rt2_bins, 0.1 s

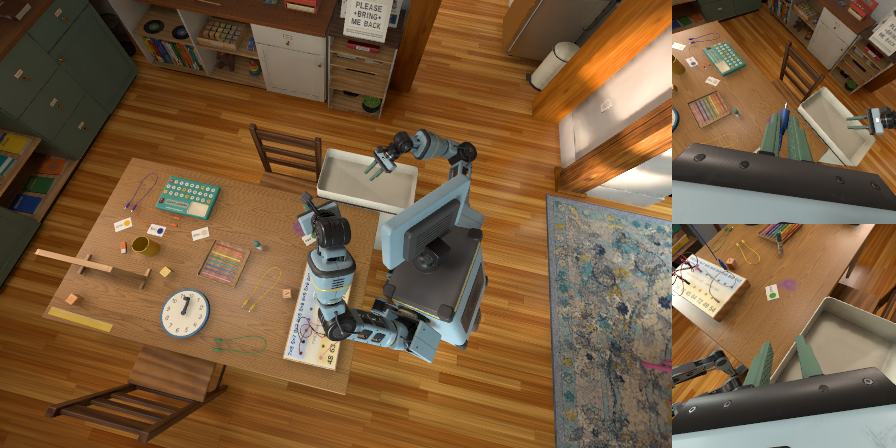R 486 -311 278, 36 61 -71, 86 -51 0, 32. L 555 86 625, 59 -40 -70, -56 -83 0, 12. Base. Camera 346 367 1417, 13 -32 -94, -88 -47 4

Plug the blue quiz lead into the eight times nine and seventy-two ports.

0 128 128 128 128 128 128 180 128 128 128 128 128 128 255 128 128 128
